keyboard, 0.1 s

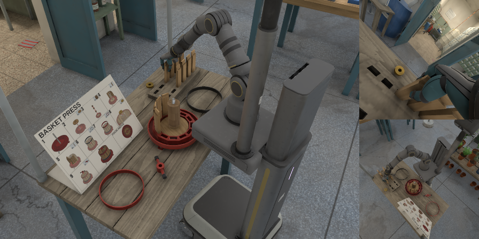R -72 1001 1392, 0 100 0, -85 0 52, 11, tips 13 26 105, 18 48 106, 3 49 106. Base. Camera 1108, 0 70 71, 100 0 0

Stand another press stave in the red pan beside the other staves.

> x11 thumb 1 3 -1 index 0 -3 -1
